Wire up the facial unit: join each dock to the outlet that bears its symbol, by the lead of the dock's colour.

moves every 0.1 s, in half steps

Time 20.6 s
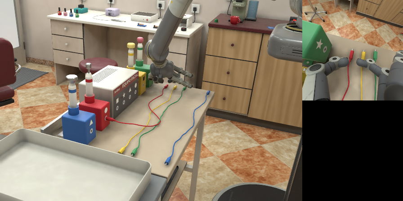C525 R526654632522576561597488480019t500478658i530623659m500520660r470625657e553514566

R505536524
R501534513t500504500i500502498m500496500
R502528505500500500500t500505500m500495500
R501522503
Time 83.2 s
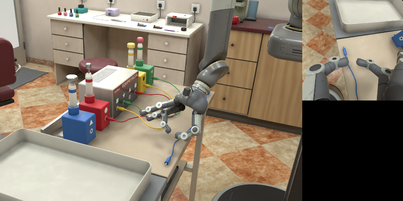C525 R524644487449573454424487563019t500477658i530624657m500520660r470624657e568495519

R505540457505476493500
R499534471503484497500
R498518488503490499500
hold
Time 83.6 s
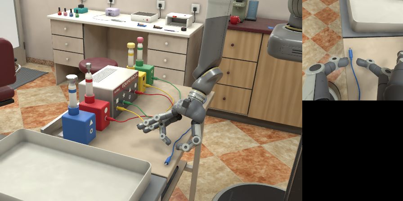C525 R525651480458576451415487552019t500477658i530624657m500520660r470624657e566500517

R500498500
hold
hold
R494516489498502499500
R488530478
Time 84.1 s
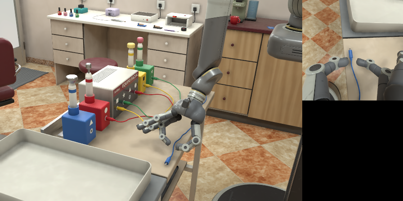C525 R524651480458576450415487552019t500477658i530624657m500520660r470624657e566501517

R487538479500502500500e492542482
R491536485499502502500t500505500m500495500e495538481
R496530494e495532487
R501522498t500505500m500495500
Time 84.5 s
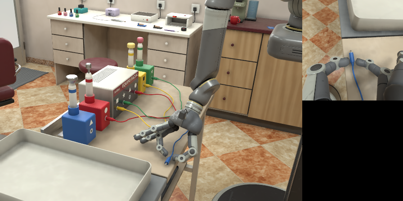C525 R522660475457576450416488553013t500480658i530624657m500517660r470624657e564510514

R501512498t500504500m500495500
Rt500503500m500495500
R499504502t500498500m500499499
Rt500505496i500497503m500487492r500497503
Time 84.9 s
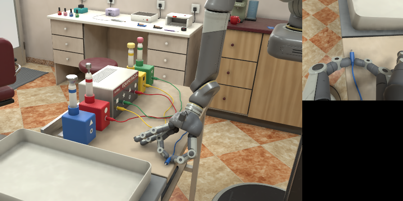C525 R522661475457575450416488553007t500483658i530624657m500514661r470624657e564511514

Rt500513491i500493506m500476483r500493506
Rt500519487i500493506m500470477r500493506
Rt500519488i500492506m500470478r500492506
Rt500521487i500492506m500469478r500492506
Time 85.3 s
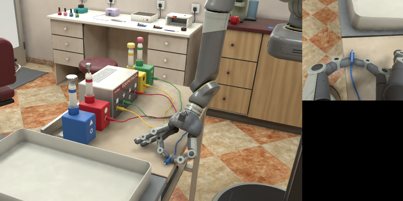C525 R522661475457575450416487553006t500483657i530618662m500512659r470621660e564511514

Ri500492506r500492506
Rt500521486i500492505m500469477r500492506
R500502500i500492505
R500490500498502499500i500492505r500492506
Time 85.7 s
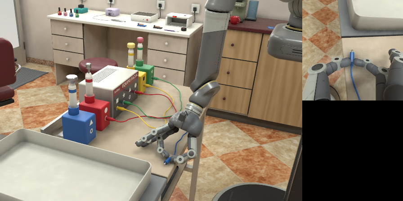C525 R522661475457576451416486553006t500483658i530608670m500512660r470617663e564511513

R500476500496504500500i500492505
R497458503491512505500i500492504r500492505
R493446506492522510500t500518488i500494503m500472481r500492505e520464489
R490452504495534511500t500515490i500494503m500477485r500492505e535468462
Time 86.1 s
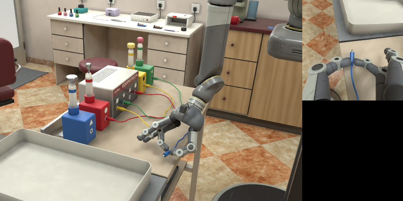C525 R521653476449572452422486561006t500483658i530598675m500512660r470607670e566505513

R484464502499544513500i500495502r500492505
R479476504504548512500t500517489m500474482r500492504
R473484508504550510500t500519487m500471479r500495502
R468492511507550509500t500521485m500469476r500497501
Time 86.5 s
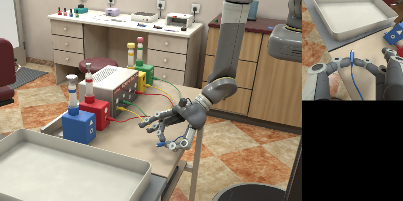C525 R516646478431567474449480584006t500483658i530593677m500512660r470598675e575502501

R461494512509550506500i500501500r500497501
R458496513509548504500t500523485m500467476r500497501
R455498514509546504500
R456502512508542501500
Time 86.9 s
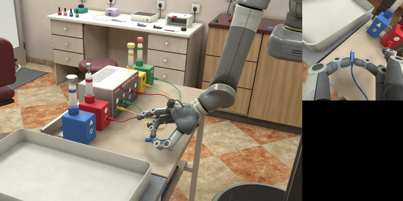C525 R506646482424565504482473595005t500484658i530595677m500513661r470595676e585506489

R455502510509538499500
R453504509507534499500m500466474e496536488
R451504510505534498500e468534515
R443506518506536496500e450540532
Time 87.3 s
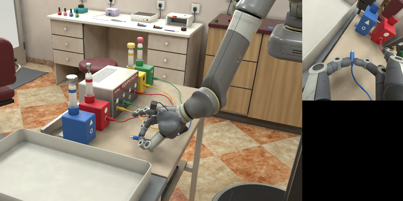C525 R498646484428565524504469595005t500484659i530595677m500513661r470595676e584513487

R439508523507536494500t500519486i500498500m500470478r500498501
R439510523505532493500t500516489i500496501m500474483r500493503
R442510521503526493500t500513491i500495502m500479487r500492503
R442508521502524494500t500511492i500497501m500482489r500497501
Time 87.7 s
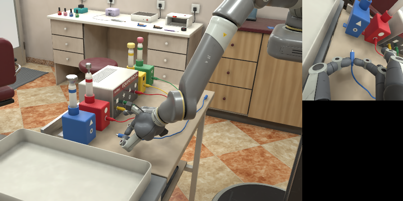C525 R483648489442567546528464589005t500484659i530591678m500513661r470589678e573525495

R442508520500520494500i500501500r500502499
R445508519500516494500
R449508520500514496500i500504498r500504498
R456508517497512497500
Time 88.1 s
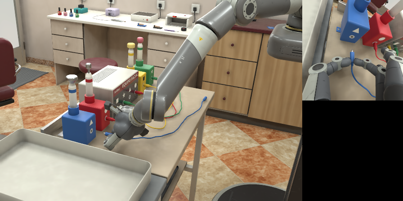C525 R473650494451569553538461584005t500484659i530592678m500513661r470591678e566540502

R462506513497508497500
R478502506
Ri500501500r500502500
hold
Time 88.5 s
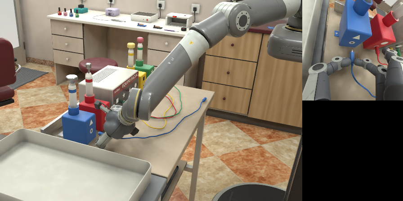C525 R466651496456571555541462583005t500484659i530594676m500513661r470593676e565548505

hold
R500500500
hold
hold
hold
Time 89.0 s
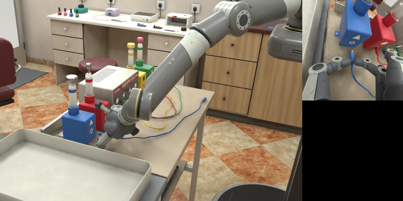C525 R466651496455571555541462583005t500484659i530594676m500513661r470595676e565548505

R500498500
hold
Re499502497
Re500502496
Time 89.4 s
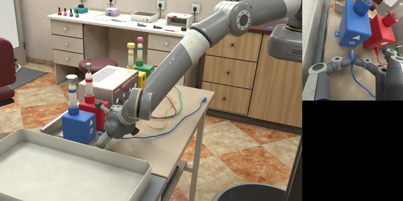C525 R466651496455571555541462583005t500484659i530594676m500513661r470595676e565548505

Re499500497
hold
hold
Re498502499
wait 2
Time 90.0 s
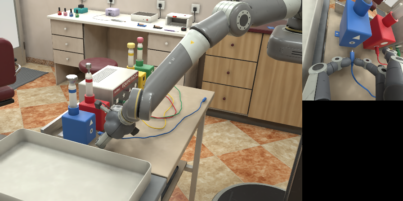C525 R466651496455571555541462583005t500484659i530594676m500513661r470595676e565547505

R500498500500502500500e498502499
Re497500501
R502500501e496498498
hold
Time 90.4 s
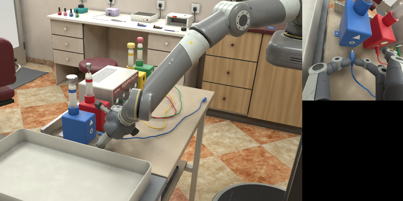C525 R466652496456571555542462583005t500484659i530594676m500513661r470595676e564547505

R500498500e497502501
Re498504504
hold
hold
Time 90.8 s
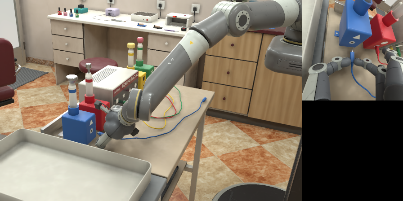C525 R466652496456571555542462582005t500484659i530594676m500513661r470595676e564548505

hold
R502502501
hold
hold
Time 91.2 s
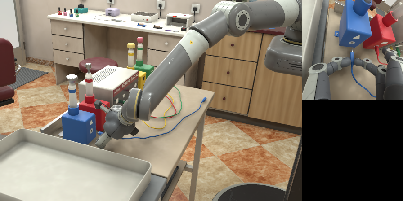C525 R466651496456571555542462582005t500484659i530594676m500513661r470595676e564548505

R489500506
R476500512
R476500512
R484500508
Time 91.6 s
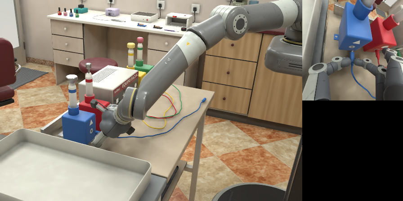C525 R463651497456571555542462582005t500484659i530594676m500513661r470595676e563551507

R488500504
R492502503
R494500504500502500500
R496498505500504500500
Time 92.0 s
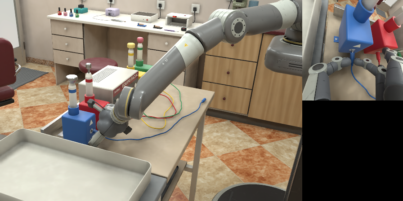C525 R461652498456571555542462582005t500484658i530594676m500513662r470595676e563554508

R496498505t500512492
R494500504t500514491m500478486
R492500503t500515490m500477485r500499500
R495500502t500509496i500498501m500486492r500498501
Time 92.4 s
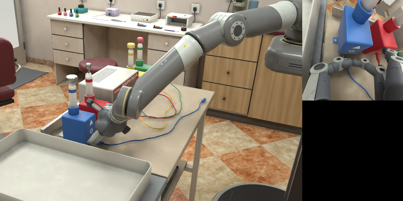C525 R460652499457571556543462581000t500488655i530595676m500506657r470594677e563557508

Rt500510495i500499500m500484490r500499500
R497500503t500512493m500480487
Rt500514492m500477484r500501499
Rt500516490m500474481
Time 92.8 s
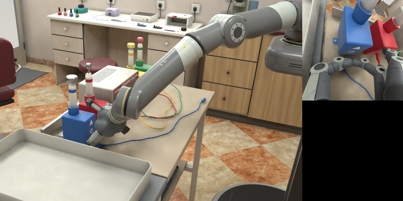C525 R459652499457571557544462581000t500489656i530595676m500505658r470594676e563558508

Rt500518488m500472478
Rt500516490i500495502m500474481r500496502
Rt500512492i500491503m500479485r500491503
R500500500500500500500t500508494m500484489r500491503
Rt500505496i500491503m500490493r500491503
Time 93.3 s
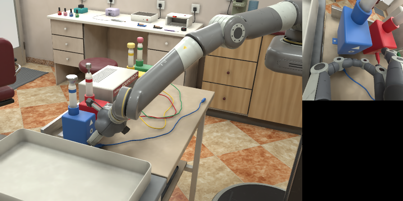C525 R460651499457570557545462581000t500489656i530591677m500505658r470586679e563558508

Rt500501499i500491503m500496497r500492503
Rt500497500m500502500r500493502
Rt500496501i500499501m500504501r500507498
Ri500508497r500518494
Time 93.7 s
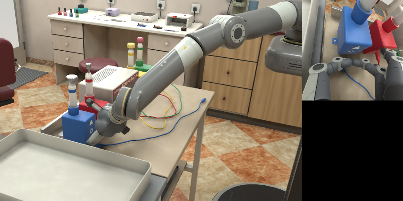C525 R460651499457570557545462581000t500486656i530590677m500508658r470581681e563559508

R504500495497494501500i500513495r500522491
R513498495493490501500t500508496i500516493m500487492r500519491
R516494492490488503500t500516490i500510495m500475482r500510495
R516496492490488504500t500519487i500501500m500472478r500501500
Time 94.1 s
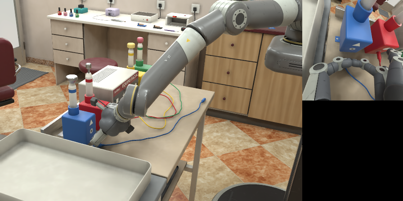C525 R462651497452572550540467585000t500488655i530605671m500505656r470605671e563547508

R517498490490488504500t500514491i500491504m500480485r500491504
R515498489488486504500t500509494i500491504m500485490r500491504
R514498486486486503500t500505497i500491504m500490494r500491504
R513498488486486503500t500501498i500491504m500496497r500491504
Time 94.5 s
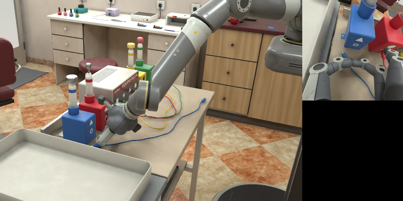C525 R465651494445574538532477592000t500487655i530595676m500505656r470595676e564534508

R510500487485486505500t500498500i500491504m500502500r500491504
R507500488486486503500t500495502i500491503m500506503r500491503
R506500491488488502500i500503499m500506503r500504498
R504498495491492501500i500513495r500513494
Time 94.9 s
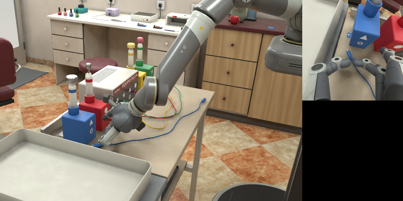C525 R466651492440576525523486596003t500483656i530590678m500510658r470590678e566527508

Rt500499501i500537478m500503502r500537478
Rt500501501m500501501
Rt500502501m500500501
Rt500503501m500498501
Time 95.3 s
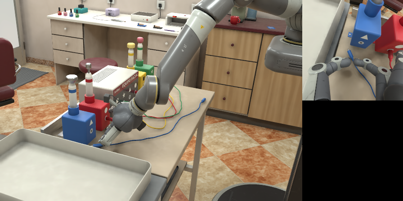C525 R467651491440576524522487597005t500483657i530622659m500512660r470622659e566525509

hold
R500500500t500499500m500499499
Rt500508495i500496503m500487491r500497503
Rt500515490i500493506m500476482r500494505
Rt500517489m500475481r500493506
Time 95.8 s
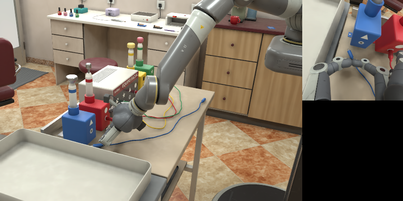C525 R467651491440576524522487597000t500488656i530621660m500505656r470622659e566526509

Rt500508494i500498502m500487490r500497502
Rt500495500i500504497m500506500r500503497
Rt500486503i500506495m500518504r500506495
Rt500486503m500519504r500506495
